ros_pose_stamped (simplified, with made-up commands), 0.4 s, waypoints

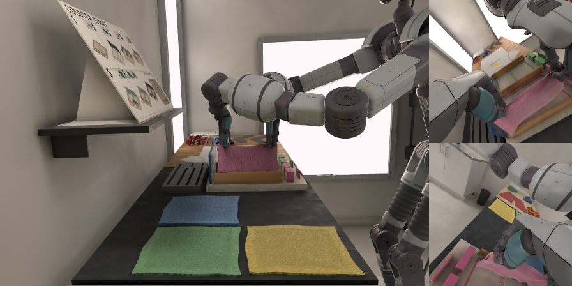R 589 84 186, 0 1 -100, 0 100 1, 0, tips 21 41 154, 31 61 154, 6 63 155. L 775 89 189, 1 0 -100, 0 100 0, 0, tips 22 -49 154, 29 -69 154, 6 -65 154. Base. Camera 724 1413 434, 7 -98 -18, -100 -6 -4
right_pose: {position: {x: 0.5887, y: 0.0839, z: 0.1863}, orientation: {x: 0.002, y: 1.000, z: 0.006, w: 0.001}}
right_gripper: {position: 0.0003}
right_thumb: {thumb_x: 0.0211, thumb_y: 0.0412, thumb_z: 0.1545}
right_index: {index_x: 0.0309, index_y: 0.0611, index_z: 0.1545}
right_middle: {middle_x: 0.0058, middle_y: 0.0628, middle_z: 0.1550}
left_pose: {position: {x: 0.7747, y: 0.0891, z: 0.1886}, orientation: {x: 0.001, y: 1.000, z: -0.002, w: 0.004}}
left_gripper: {position: 0.0000}
left_thumb: {thumb_x: 0.0223, thumb_y: -0.0486, thumb_z: 0.1538}
left_index: {index_x: 0.0293, index_y: -0.0692, index_z: 0.1542}
left_middle: {middle_x: 0.0063, middle_y: -0.0646, middle_z: 0.1545}
base: {forward: 0.0000, left: 0.0000, turn_left: 0.000}

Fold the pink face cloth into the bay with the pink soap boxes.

right_pose: {position: {x: 0.5887, y: 0.0969, z: 0.1751}, orientation: {x: 0.002, y: 1.000, z: 0.006, w: 0.001}}
right_gripper: {position: 0.0002}
right_thumb: {thumb_x: 0.0229, thumb_y: 0.0651, thumb_z: 0.1464}
right_index: {index_x: 0.0292, index_y: 0.0486, index_z: 0.1496}
right_middle: {middle_x: 0.0061, middle_y: 0.0562, middle_z: 0.1515}
left_pose: {position: {x: 0.7744, y: 0.1016, z: 0.1779}, orientation: {x: 0.001, y: 1.000, z: -0.002, w: 0.004}}
left_thumb: {thumb_x: 0.0238, thumb_y: -0.0682, thumb_z: 0.1462}
left_index: {index_x: 0.0290, index_y: -0.0579, index_z: 0.1500}
left_middle: {middle_x: 0.0067, middle_y: -0.0581, middle_z: 0.1512}
base: {forward: 0.0000, left: 0.0002, turn_left: 0.000}
